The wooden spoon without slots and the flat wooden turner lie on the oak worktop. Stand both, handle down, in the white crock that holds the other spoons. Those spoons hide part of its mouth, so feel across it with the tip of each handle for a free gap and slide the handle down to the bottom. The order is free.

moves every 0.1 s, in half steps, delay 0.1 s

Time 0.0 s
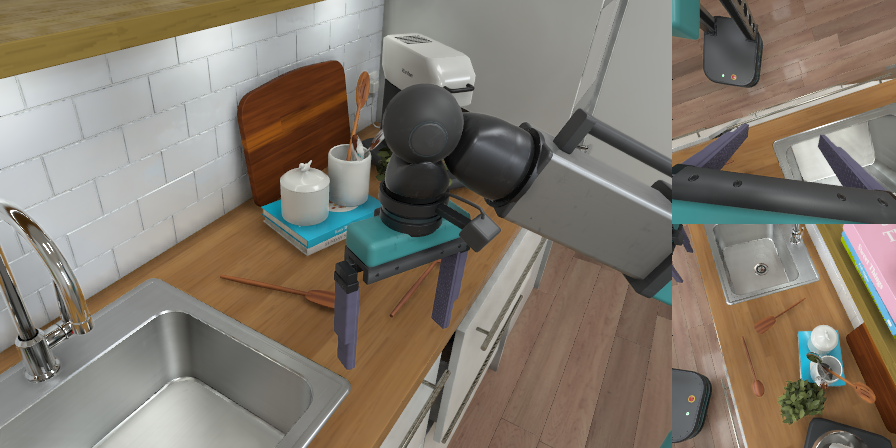C533 R518609360500600500413500450128e540550360

hold
R498504507500506503500
R494508517500514506496
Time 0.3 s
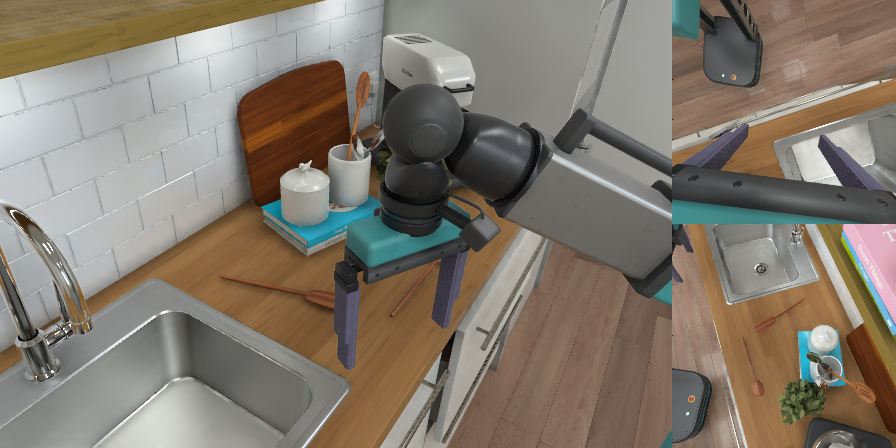C533 R518610360499600500412499452128e541550360

R489516529498522507500
R483520538494528511490
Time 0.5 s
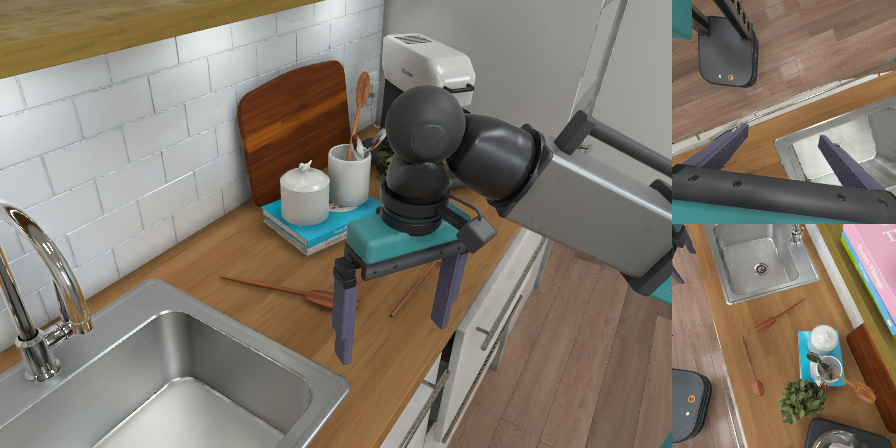C533 R517611363497600500409497459128e542552363

R482524542491532514500
R483524543491534514482
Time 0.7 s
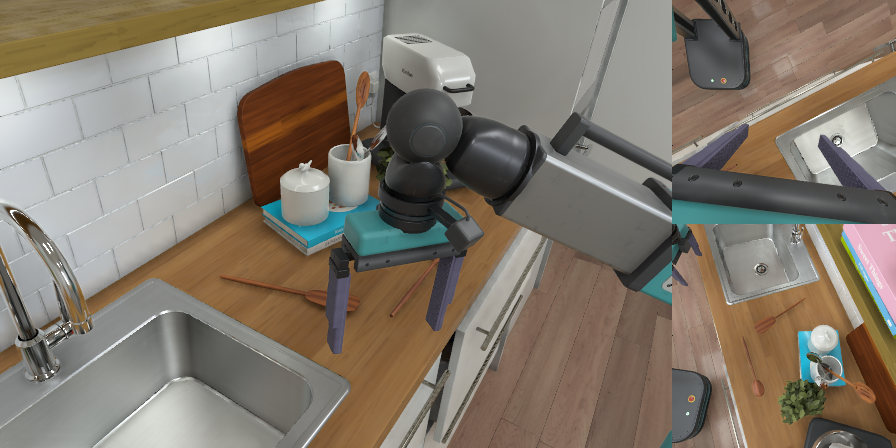C533 R515614368491600497405491470118e543554368

R483522543490534515500
R483522543490534515491
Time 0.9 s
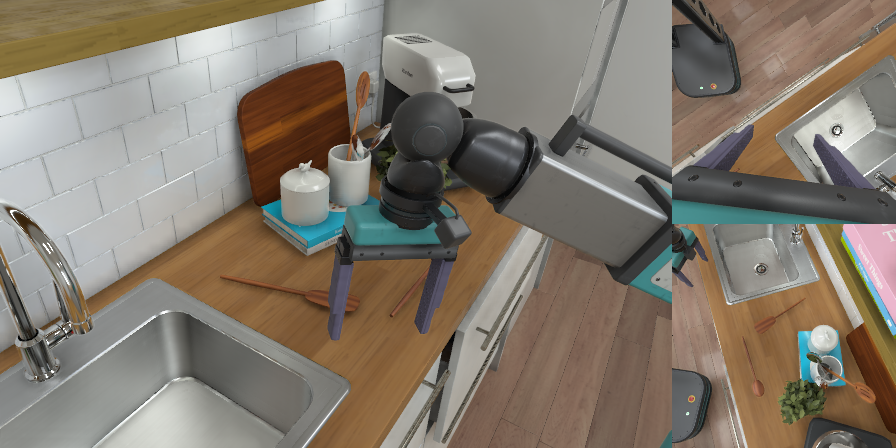C533 R513616372486599495403485483110e545557373

R483522543488534514500
R482522545487534512491
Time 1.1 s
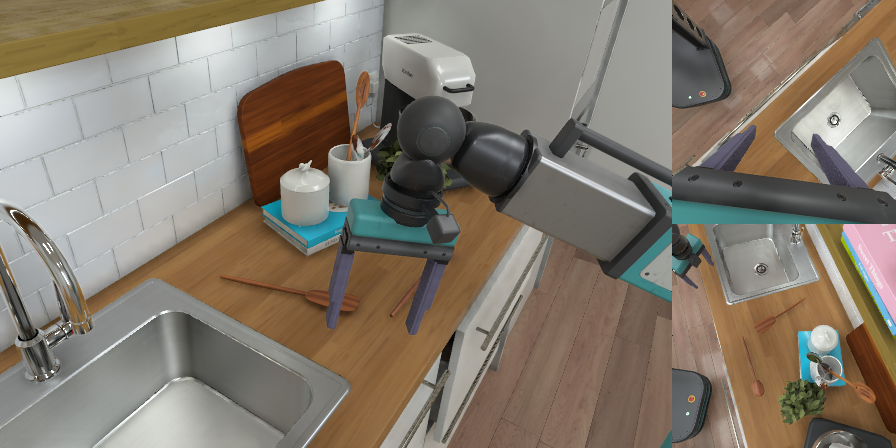C533 R511619377480598493402480496101e548560379

R483522546487534512500
R483520546490534512489
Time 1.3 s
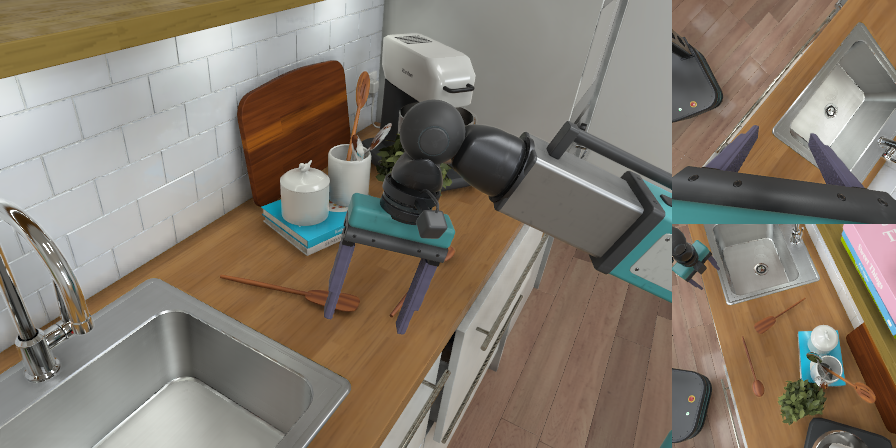C533 R509621382475596490404475510092e549563384

R483520546490534512500
R483520546488534511490
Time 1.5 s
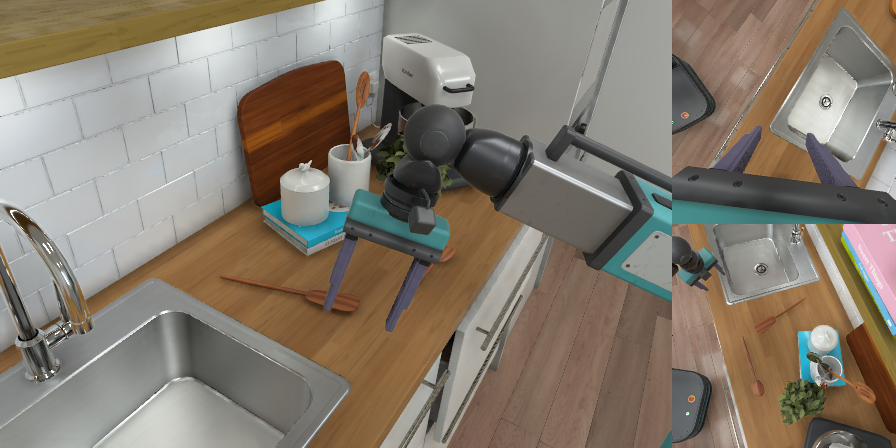C533 R507623386469595490407472523081e551566388

R483522549488534511500
R483522549488534511490
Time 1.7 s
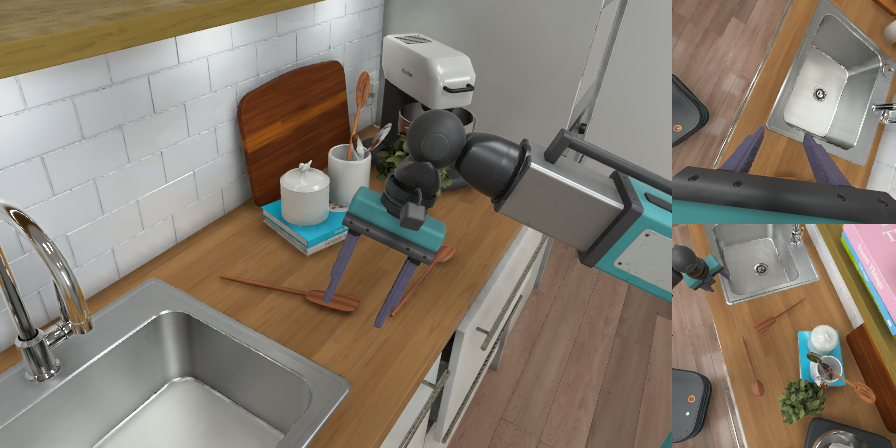C533 R505626392464593490412470536071e553569392

R483522549488536511500
R483522549488536511491
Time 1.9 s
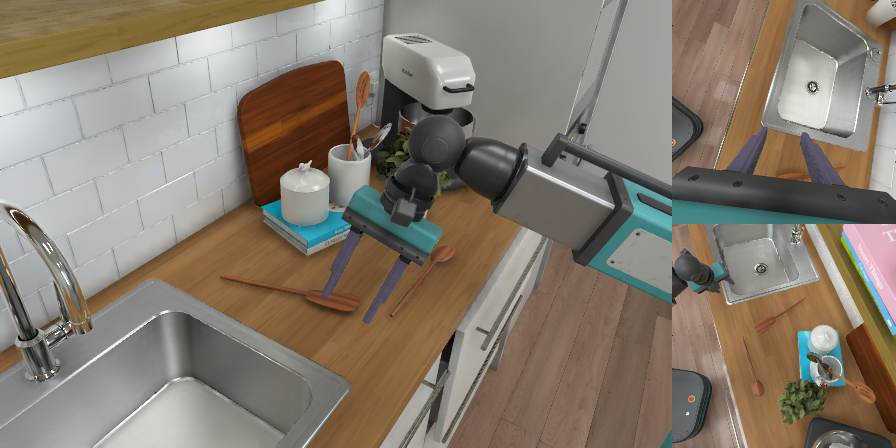C533 R503628397459591491418469549061e554572396

R483522549488534511500
R483522546488534511493
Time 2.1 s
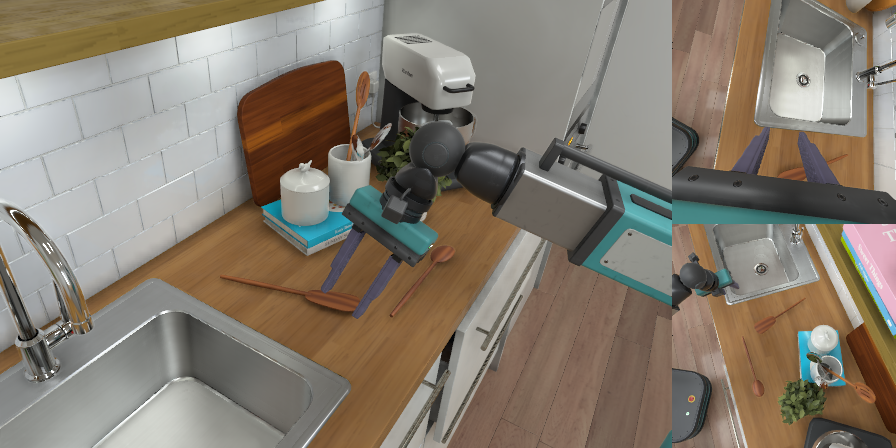C533 R501630402455589492427468560052e556575400

R483522546487534512500
R483522549487534512496
